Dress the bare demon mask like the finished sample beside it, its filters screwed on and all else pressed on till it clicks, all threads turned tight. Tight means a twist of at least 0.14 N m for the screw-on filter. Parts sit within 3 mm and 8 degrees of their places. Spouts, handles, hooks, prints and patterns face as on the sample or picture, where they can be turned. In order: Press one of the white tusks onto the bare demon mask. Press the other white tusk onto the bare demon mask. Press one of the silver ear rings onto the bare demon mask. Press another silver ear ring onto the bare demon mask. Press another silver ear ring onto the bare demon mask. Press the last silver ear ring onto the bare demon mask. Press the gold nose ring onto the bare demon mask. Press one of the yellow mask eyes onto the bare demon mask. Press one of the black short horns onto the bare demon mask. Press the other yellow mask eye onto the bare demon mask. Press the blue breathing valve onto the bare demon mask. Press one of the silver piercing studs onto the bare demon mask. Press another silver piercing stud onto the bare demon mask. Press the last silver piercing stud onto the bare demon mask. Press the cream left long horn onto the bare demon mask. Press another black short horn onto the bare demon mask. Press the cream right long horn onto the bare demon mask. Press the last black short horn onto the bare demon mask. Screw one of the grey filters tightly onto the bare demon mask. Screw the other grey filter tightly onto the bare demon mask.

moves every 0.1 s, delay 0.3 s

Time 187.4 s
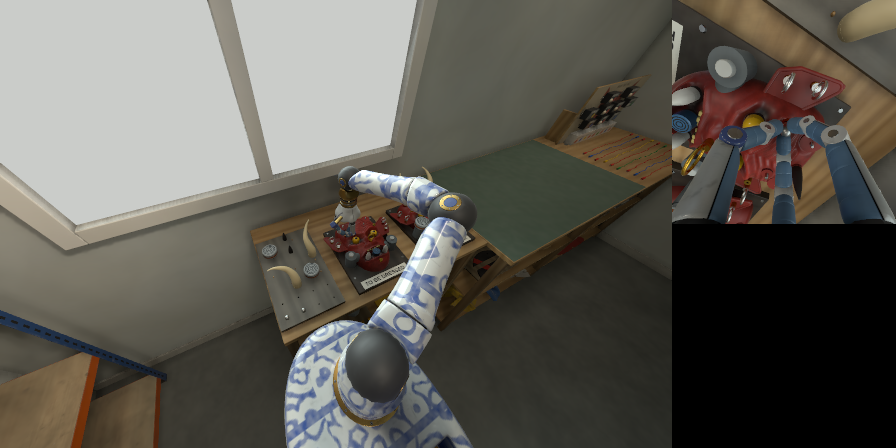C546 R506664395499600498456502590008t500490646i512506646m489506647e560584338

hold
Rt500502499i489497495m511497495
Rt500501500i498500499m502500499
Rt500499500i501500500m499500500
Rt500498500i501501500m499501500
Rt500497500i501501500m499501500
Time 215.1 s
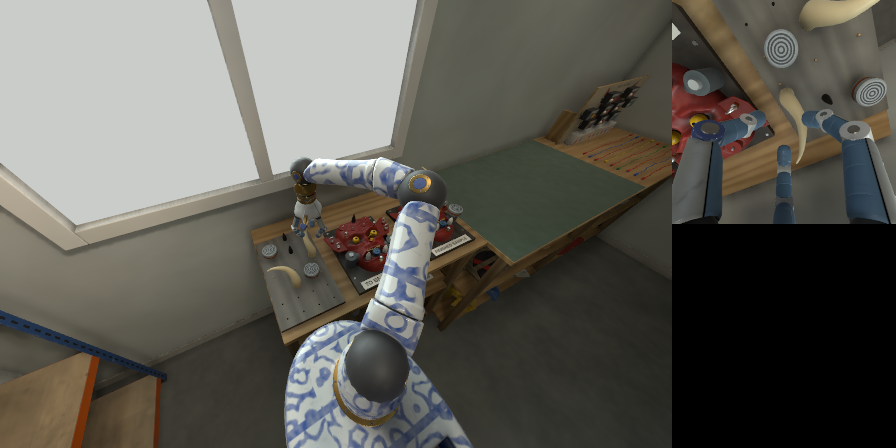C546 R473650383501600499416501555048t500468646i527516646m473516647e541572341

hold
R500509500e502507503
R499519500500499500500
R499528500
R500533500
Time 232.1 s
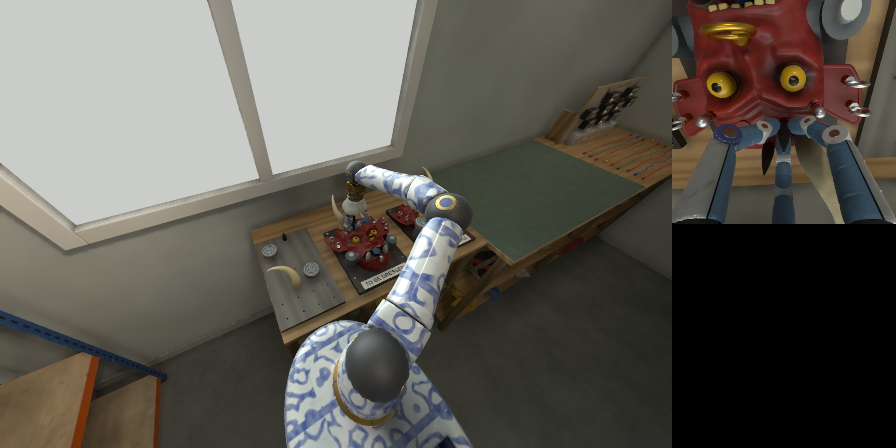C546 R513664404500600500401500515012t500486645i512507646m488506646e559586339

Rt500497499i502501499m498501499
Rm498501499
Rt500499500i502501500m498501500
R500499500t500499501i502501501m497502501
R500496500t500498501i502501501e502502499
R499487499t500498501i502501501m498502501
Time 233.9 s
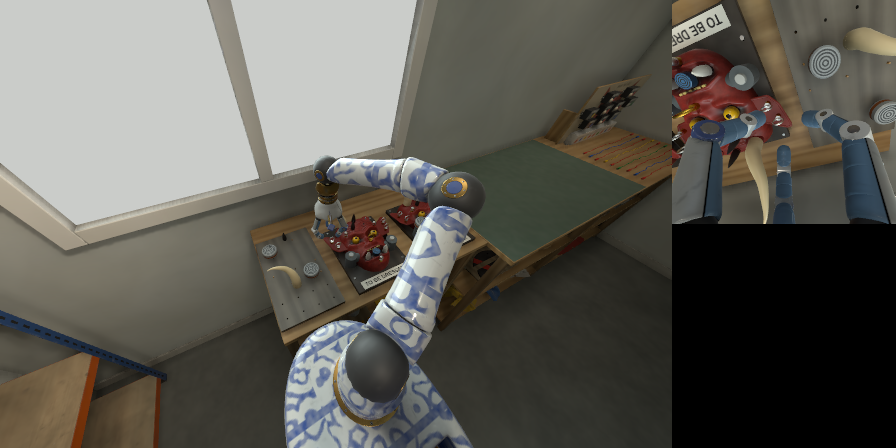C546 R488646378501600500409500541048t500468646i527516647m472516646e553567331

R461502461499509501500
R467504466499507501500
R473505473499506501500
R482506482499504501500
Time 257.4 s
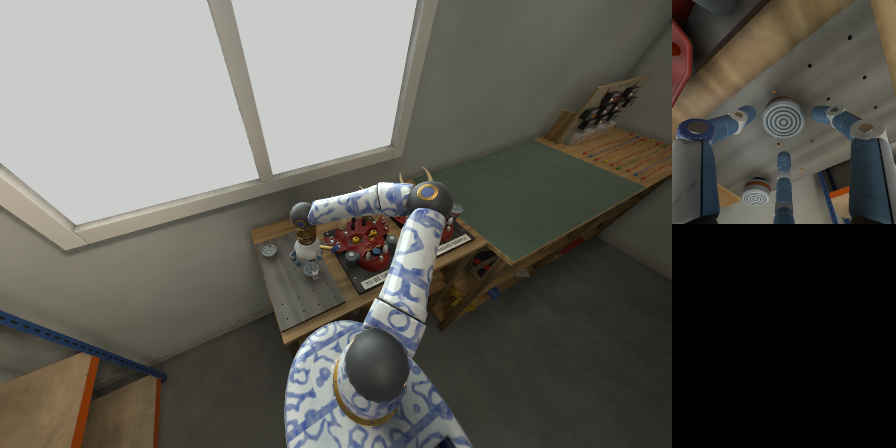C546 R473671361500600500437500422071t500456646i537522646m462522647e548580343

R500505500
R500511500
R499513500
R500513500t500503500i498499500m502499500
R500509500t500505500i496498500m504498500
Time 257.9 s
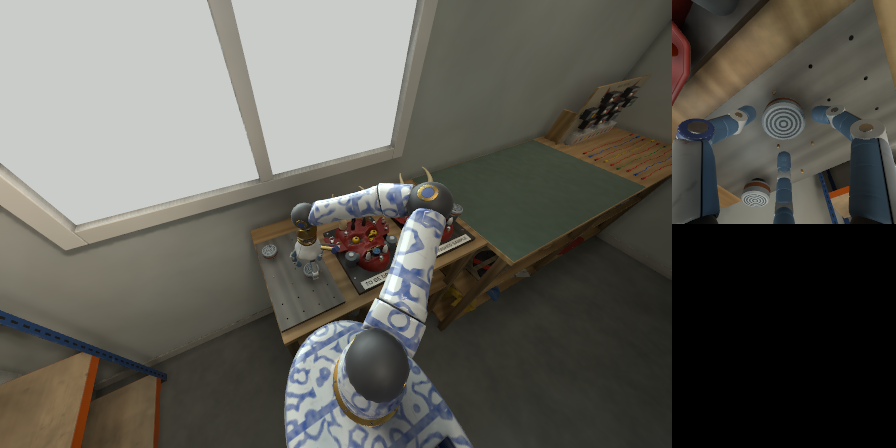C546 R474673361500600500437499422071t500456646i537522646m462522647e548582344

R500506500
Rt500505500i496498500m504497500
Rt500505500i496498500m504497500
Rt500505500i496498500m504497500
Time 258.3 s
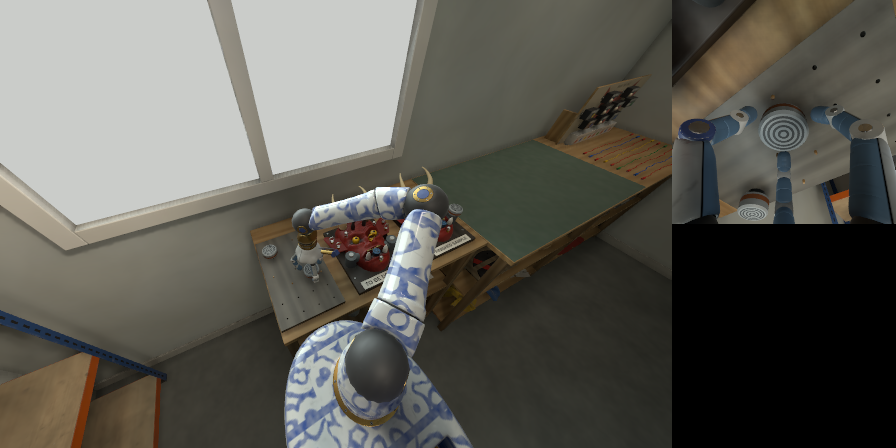C546 R473677361500600500437499422068t500458646i536521646m464521647e547584345

Rt500505500i496498500m504498500
Rt500502500i496498500m505498500
Ri499499500m502499500
Rt500505499i494496499m507496498
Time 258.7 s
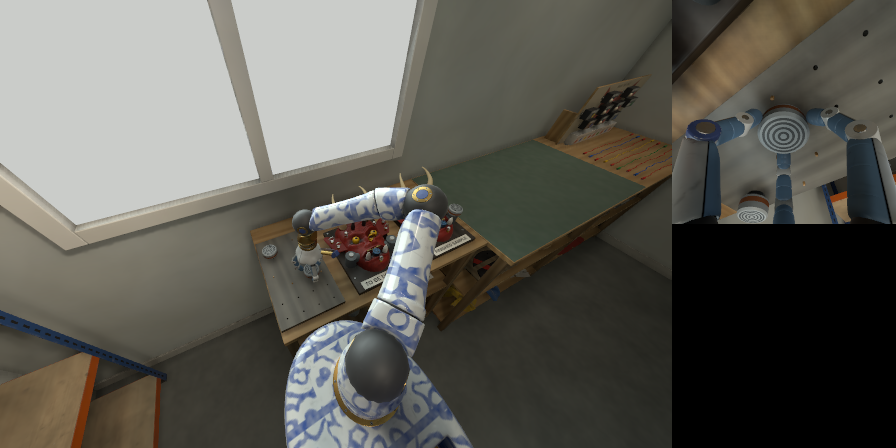C546 R473678361500600500437499422057t500464646i532518646m468518647e547584345

Rt500510497i489493496m512493496
Rt500512496i486492495m514491494
Rm514491495
R500499500
R500492500500499499500m513492496
R501483500500497499500
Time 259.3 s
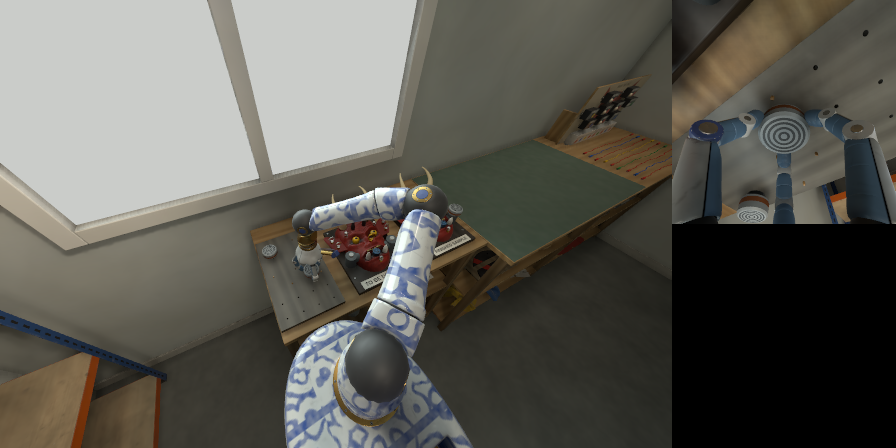C546 R473678361500600500437499422052t500466646i530517646m471517646e547584345

R507473502500493500500e511490490
R514465504500489500500e518490486
R524466507500485500500
R532473510500483500500
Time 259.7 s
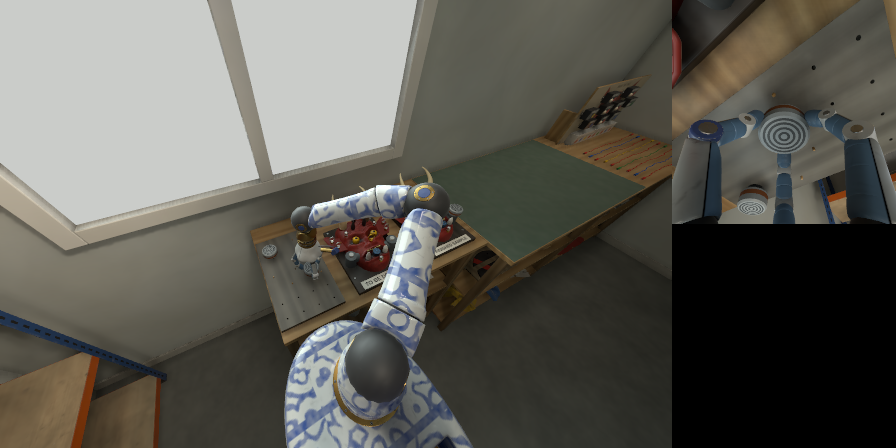C546 R475672361500600500441500419052t500467646i529517646m471517646e549581343

R538482512500482500500
R541489512500481500500
R542494512500482499500
R542496513500483499500e526510482
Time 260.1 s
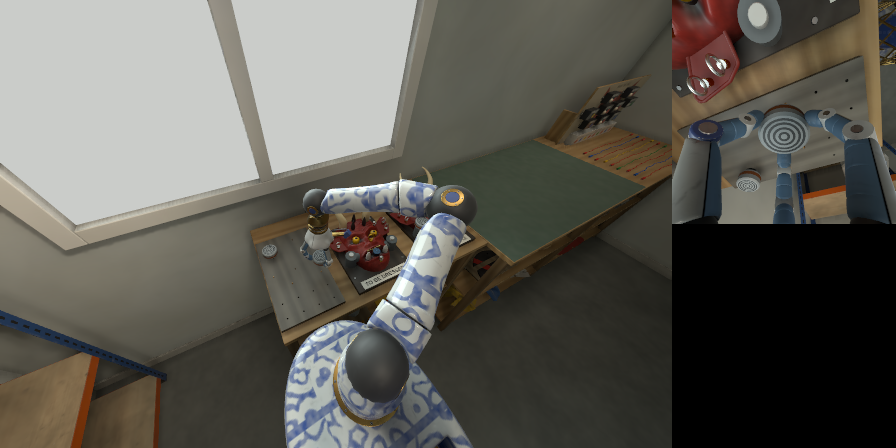C546 R485661365499600500459500409052t500467646i529517646m471517646e557578337

R538499512500486499500m513491495
R532501510500489499500
R521504506500493499500
R512505503500496500500
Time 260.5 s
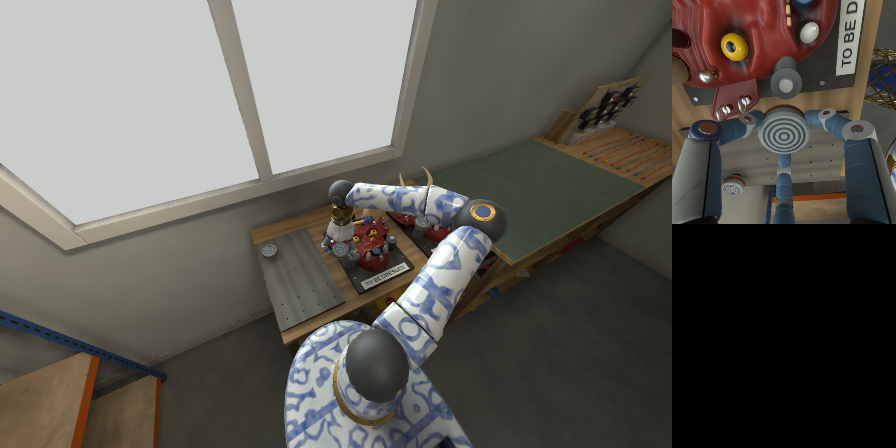C546 R504658370500600500486500401052t500467646i529517646m471517646e571582327

R505504501500498500500
hold
hold
hold
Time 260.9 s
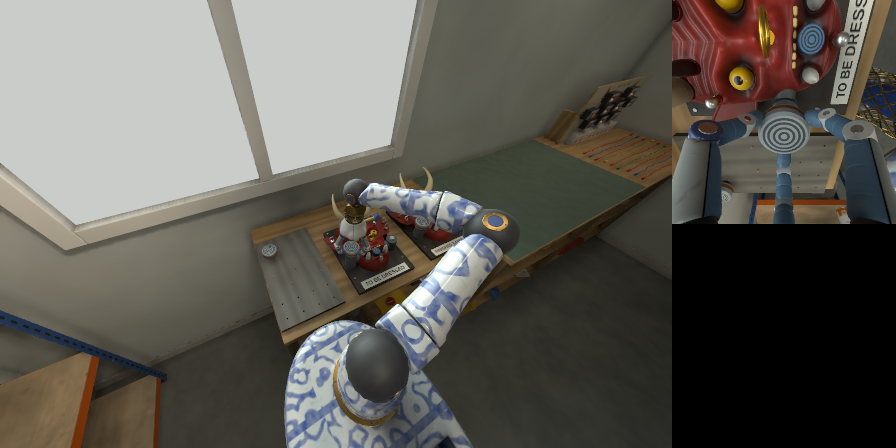C546 R510660372499600500493500400052t500466646i529517646m470517646e575584324

R500501500
R499502499
R499504499
R500504500e498495500
R500504500e496491499
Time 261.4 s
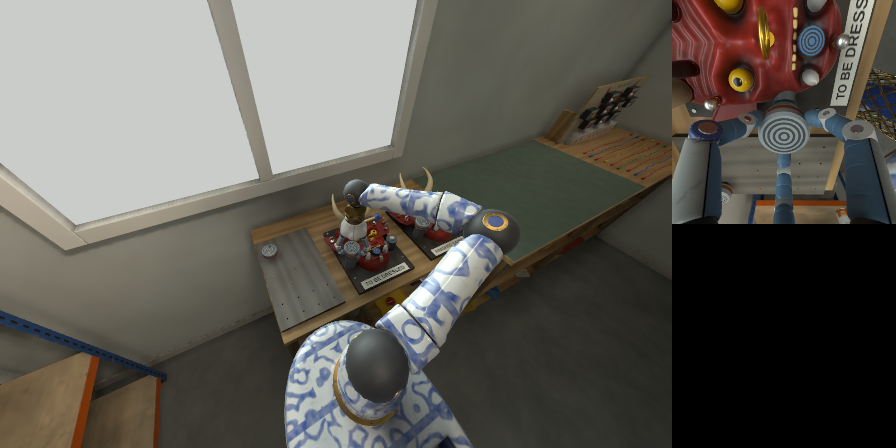C546 R510660372500600500493500400052t500466646i529517646m470517646e575584324

R500504500e496491499
R500503500
R500502500
hold
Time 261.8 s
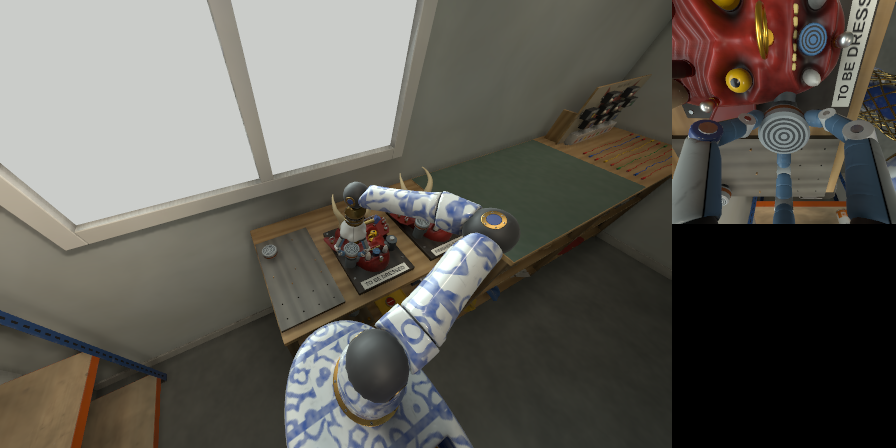C546 R510662372500600500493500400052t500466646i529517646m470517646e573582324

hold
R500500500500521500500
R500500500500543500500
R499500500500552500500m512490496
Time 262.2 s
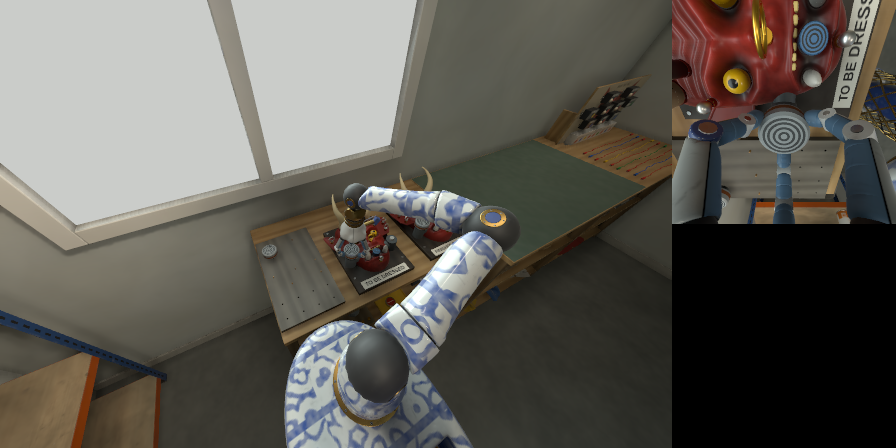C546 R510663372500600500493500400052t500466646i529517646m471517646e573582324

R499500500500553500500
R500500500500553500500
R500500500500553500500e492486497
R500500500500553500500
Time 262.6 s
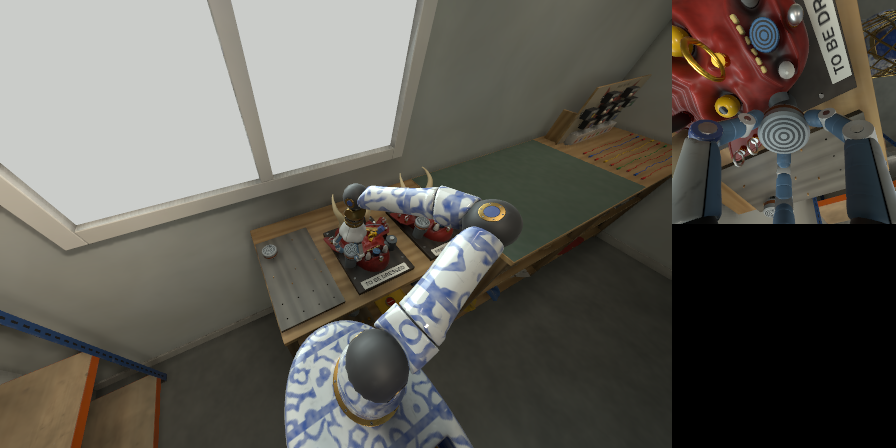C546 R510663372500600500439500421052t500466646i530517646m471517646e571577324

R500500500500553501500
R499500500500553500500
R500500500500553500500
R500500500500553500500
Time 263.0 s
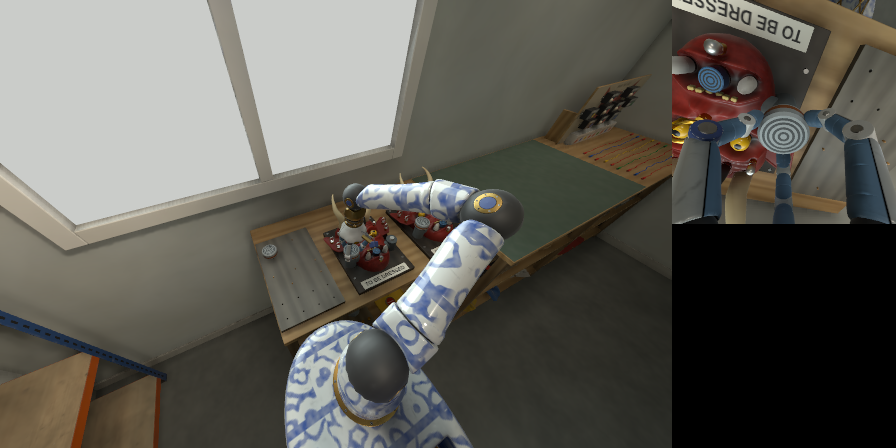C546 R510663372500600500400500496052t500466646i529517646m470516646e566568322

R500500500500552501500
R500500500500553501500
R500500500500553500500t500511497i489492496m513492495
R499500500500553500500
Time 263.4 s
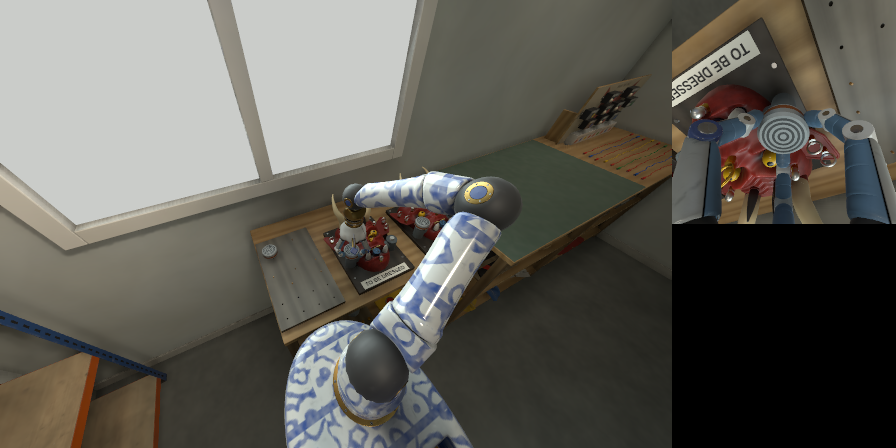C546 R510663372500600500426500567052t500466646i529517646m470516646e559561321

R499500500500553501500
R499500499500553501500
R499500499500552500500
R499500499500553500500
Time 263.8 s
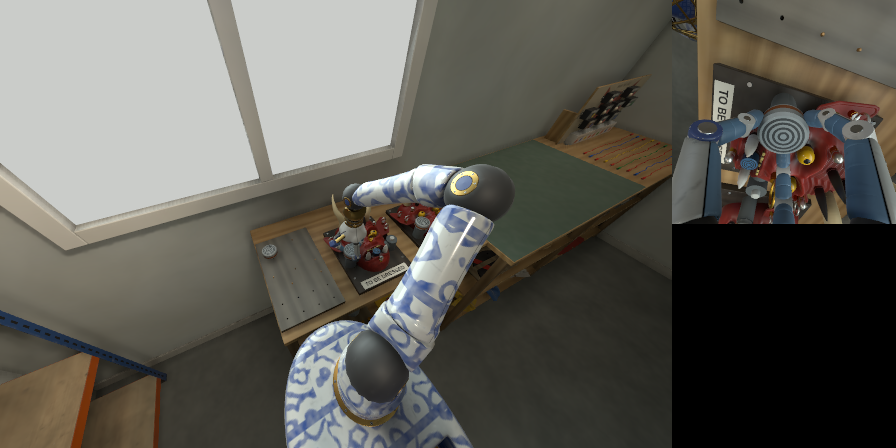C546 R510663372500600500495500600052t500466646i529517646m470516646e552555320

R499500500500553500500
R499500500500553500500e488493499
R499500500500553500500e496498499
R499500500500553500500e500500499
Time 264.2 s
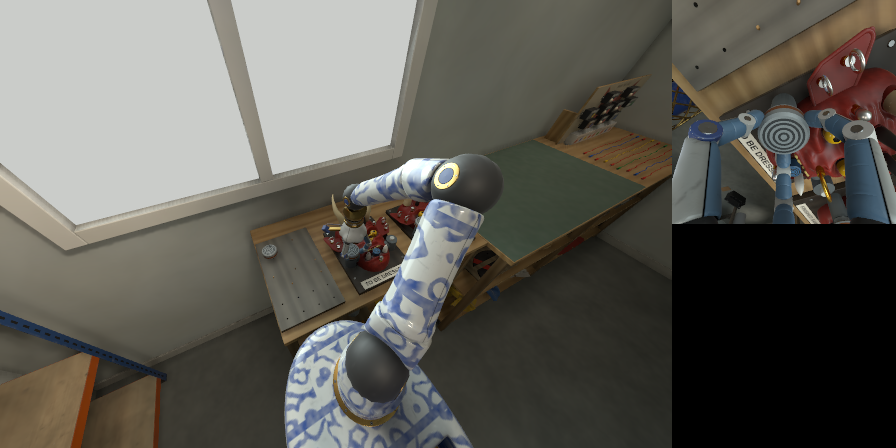C546 R510663372500600500566500575052t500466646i529517646m470517646e544550319

R499500499501552500500e499499500
R499500499501553500500e498498500
R499500500500553501500
R499500500500553501500
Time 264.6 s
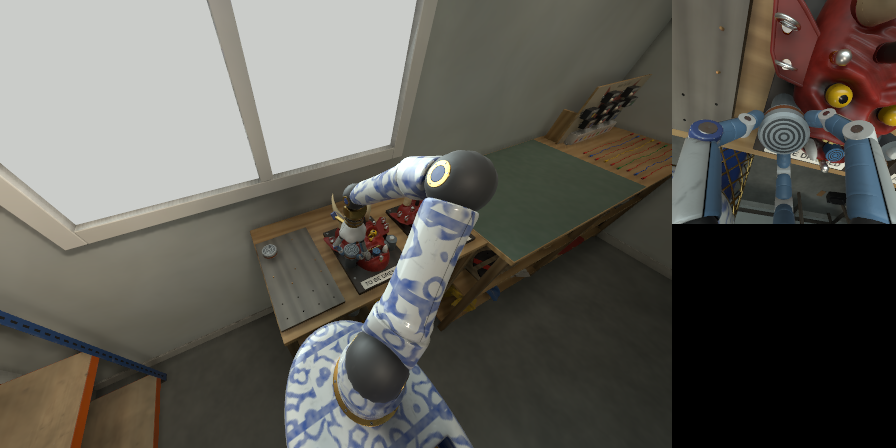C546 R510664372500600500600500507052t500467646i529518646m470517646e543549318

R499500500500550500500
R499500500500531500500
R499500500500511500500
hold
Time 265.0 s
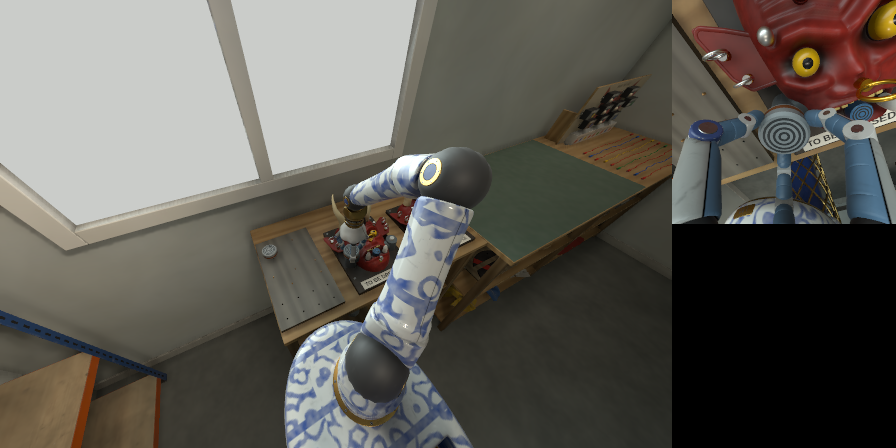C546 R510664372500600500577500436052t500467646i530517646m471517646e538547318

hold
Rt500508498i490493497m509492497
Rt500503499i497498499m503497499
Rt500499500i501500500m499500500
Rt500499500i501501500m499501500
Rt500498500i501501500m498501500
Rt500497500i502501500m498501500
Rt500494500i505502500m495502500
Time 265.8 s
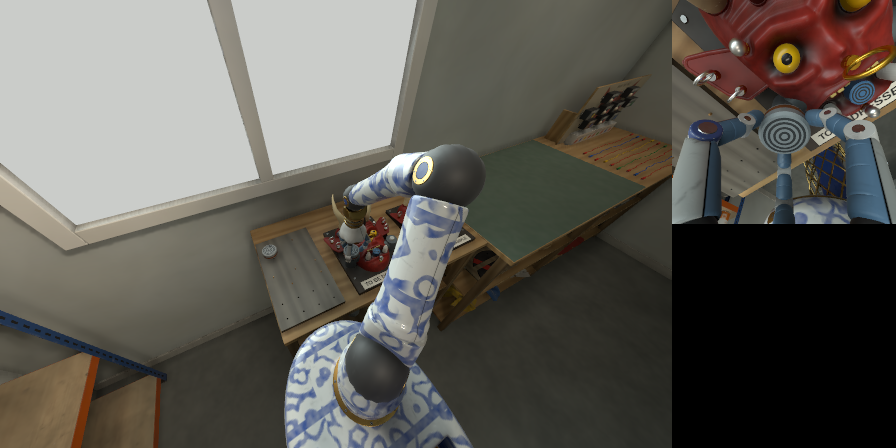C546 R510664372500600500570500428056t500465646i532519646m469519646e537547318

Ri505502500
Rt500496500i503501500
hold
R500500500500497500500
R500500500500479500500
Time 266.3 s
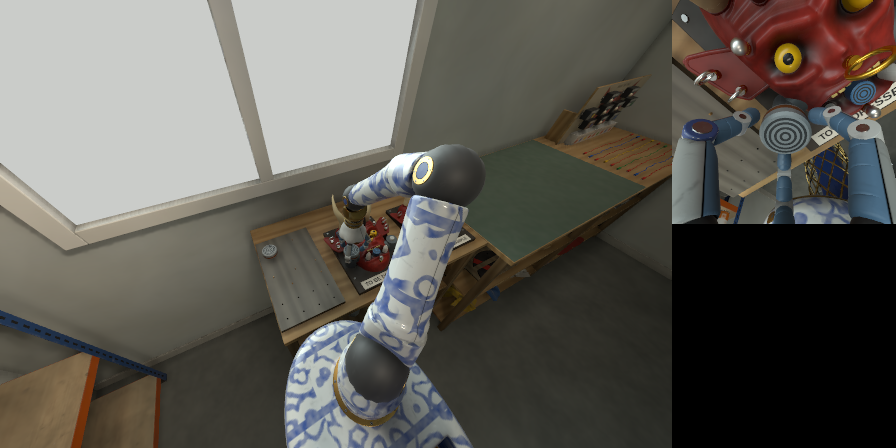C546 R510664372500600500570500429065t500460646i535520646m466520646e537547318

R500500500500458499500
R500500500500448499500
R500500500500447500500
R501500500500447500500
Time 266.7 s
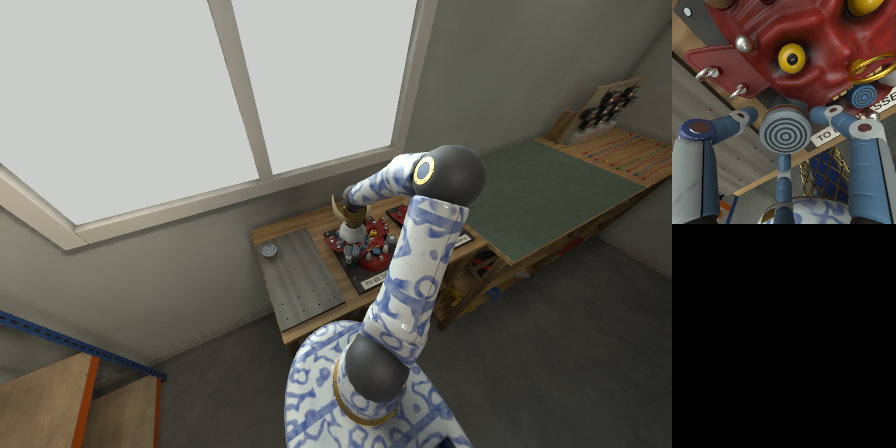C546 R510664372500600500583500445067t500458646i536521646m464521646e540548318

R501500500500447500500
R500500500500447500500
R500500500500446500500
R500500500500446500500
